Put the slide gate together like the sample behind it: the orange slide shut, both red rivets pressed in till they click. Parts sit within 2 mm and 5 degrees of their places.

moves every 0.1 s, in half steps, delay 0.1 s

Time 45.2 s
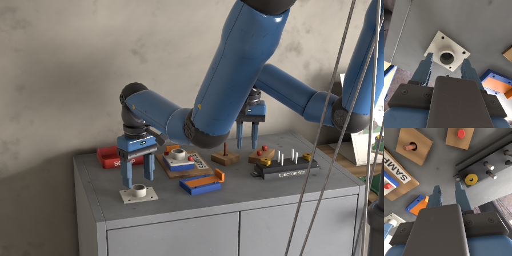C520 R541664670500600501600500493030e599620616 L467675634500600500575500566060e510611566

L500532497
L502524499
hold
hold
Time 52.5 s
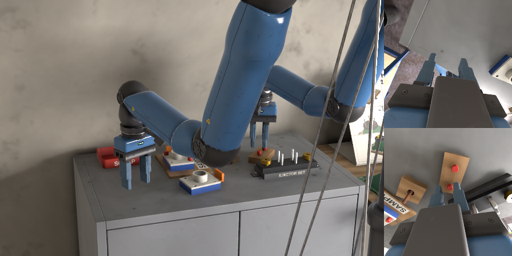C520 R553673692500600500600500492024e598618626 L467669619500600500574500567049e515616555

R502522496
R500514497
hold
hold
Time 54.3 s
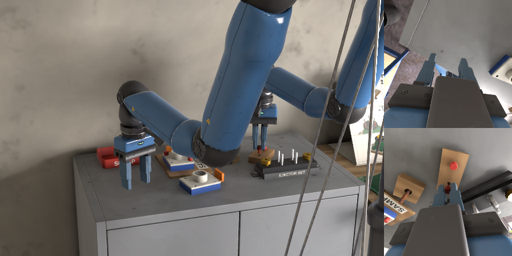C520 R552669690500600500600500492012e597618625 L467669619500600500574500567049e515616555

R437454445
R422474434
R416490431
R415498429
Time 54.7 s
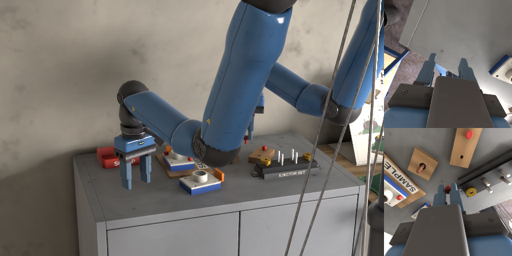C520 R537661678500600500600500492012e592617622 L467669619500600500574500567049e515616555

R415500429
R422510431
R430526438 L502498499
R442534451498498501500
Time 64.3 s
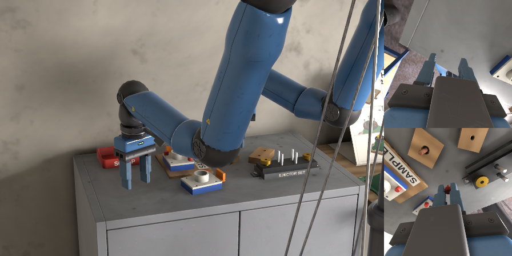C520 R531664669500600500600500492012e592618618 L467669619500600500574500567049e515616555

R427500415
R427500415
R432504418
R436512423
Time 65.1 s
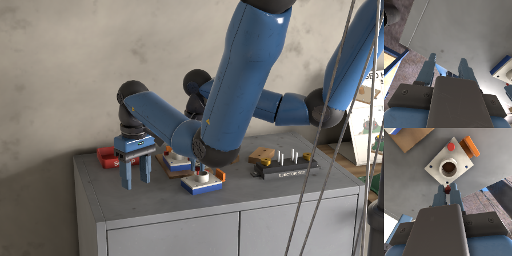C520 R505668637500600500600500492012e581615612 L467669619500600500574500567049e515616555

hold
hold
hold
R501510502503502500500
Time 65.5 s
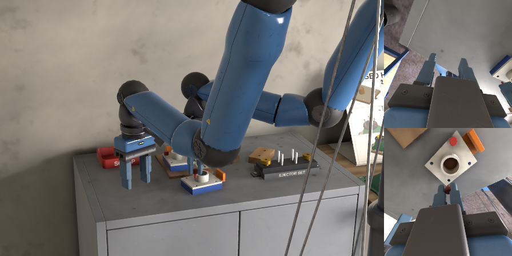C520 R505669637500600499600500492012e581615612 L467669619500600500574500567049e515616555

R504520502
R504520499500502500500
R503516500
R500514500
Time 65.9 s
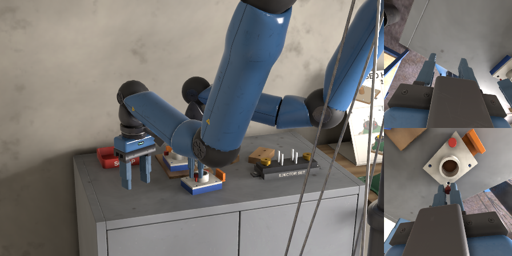C520 R505672637500600500600500491012e582616612 L467669619500600500574500567049e515616555

R500512500
R500512500
R502514499
R500514500
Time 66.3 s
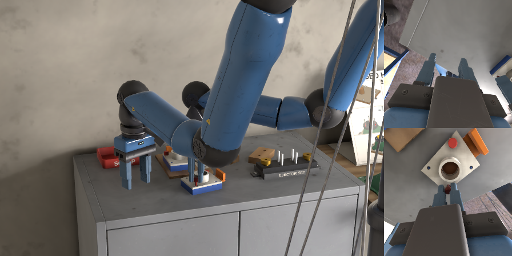C520 R505675637500600500600500491012e582616612 L467669619500600500574500567049e515616555

R500512500
R500512500
R500516500
R502524499
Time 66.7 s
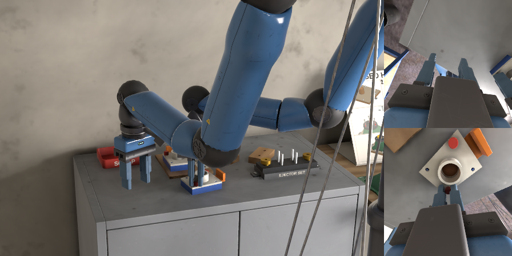C520 R505677637500600500600500491012e581616612 L467669619500600500574500567049e515616555

R502530499
R503528500
R503524500
R503516500
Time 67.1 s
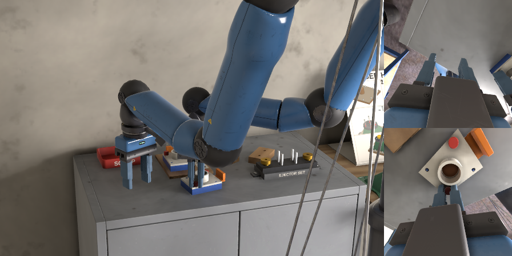C520 R505678637499600501600501491012e581615612 L468668618500600500574500567049e515616555

R503506500
R503496500
R502490499
R500488500
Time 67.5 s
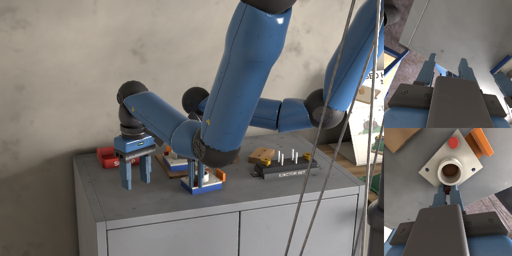C520 R505678637500600500600500491012e582616612 L467669619500600500574500567049e515617555

hold
hold
hold
R500500500
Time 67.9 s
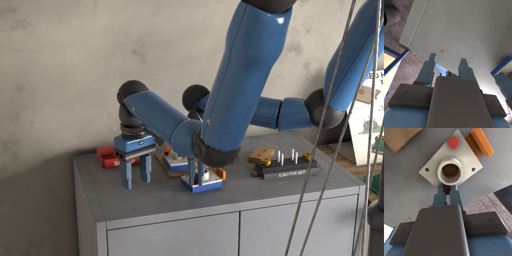C520 R505677637500600500600500491012e581616612 L467669619500600500574500567049e515616555

hold
R500506500
R502510499
R502506499
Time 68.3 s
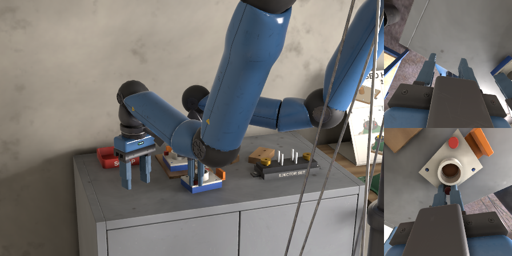C520 R505678637500600500600500491012e581616612 L467669619500600500574500567049e515616555

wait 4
R500502500
hold
hold
R500502500500500500511
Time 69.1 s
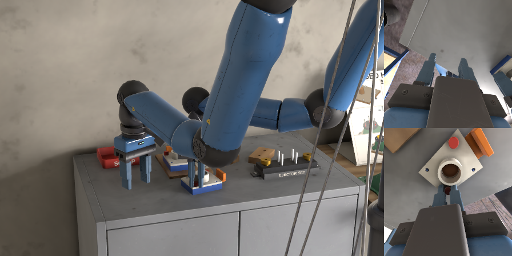C520 R505678637500600500600500491012e582616612 L467669619500600500574500567049e515616555

hold
hold
hold
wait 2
R500494500
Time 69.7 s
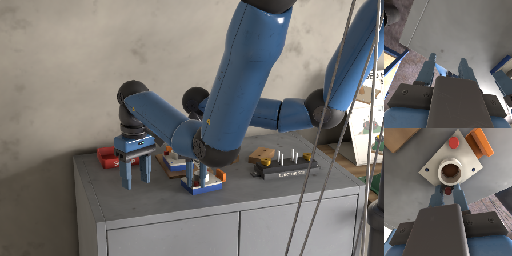C520 R505678637500600500600500491023e582616612 L467669619500600500574500567049e515616555

R500476500
R500454500
R503434500
R514422502
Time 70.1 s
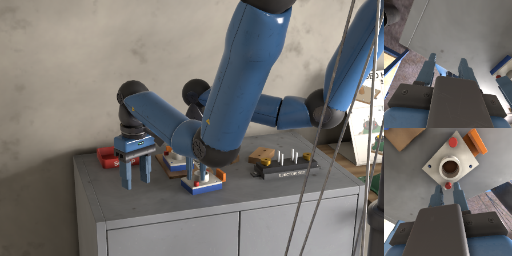C520 R506669637500600500600501491023e582616612 L467669619500600500574500567049e515616555

R531424504
R540438507
R538458506
R525478503
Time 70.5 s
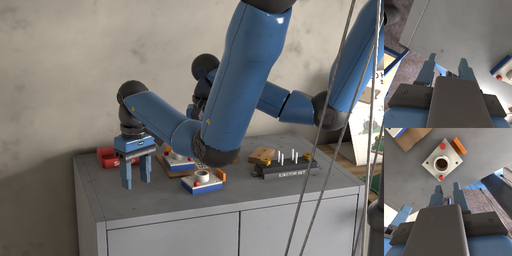C520 R512656638499600500600501491023e585617612 L467669619500600500574500567049e515616555

R511492501
hold
hold
hold
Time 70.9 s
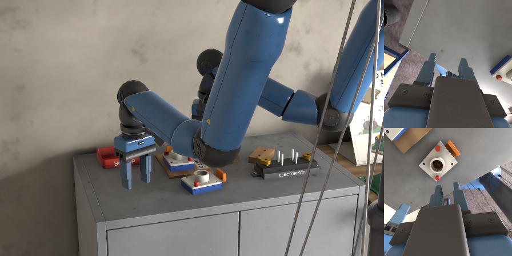C520 R514654639500600500600500491023e587618612 L467669619500600500574500567049e515616555

hold
hold
hold
hold
hold
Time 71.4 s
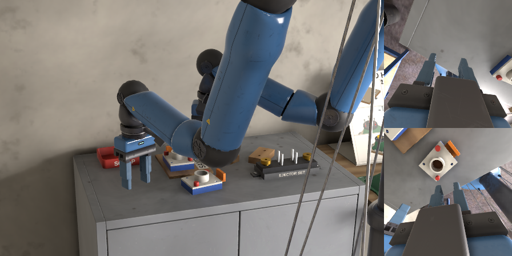C520 R514654639500600500600500491023e586618612 L467669619500600500574500567049e515616555

hold
hold
hold
hold
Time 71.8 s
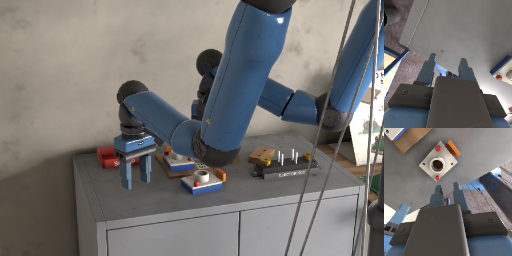C520 R514654639500600500600500491023e586618612 L467669619500600500574500567049e515616555

hold
hold
hold
hold
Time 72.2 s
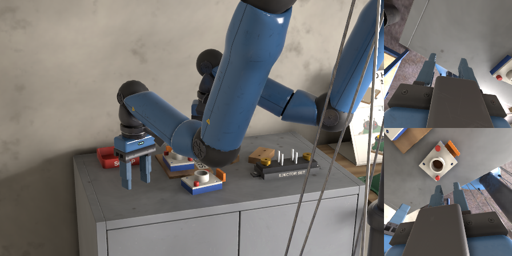C520 R514654639500600500600500491023e586618612 L467669619500600500574500567049e515616555

done
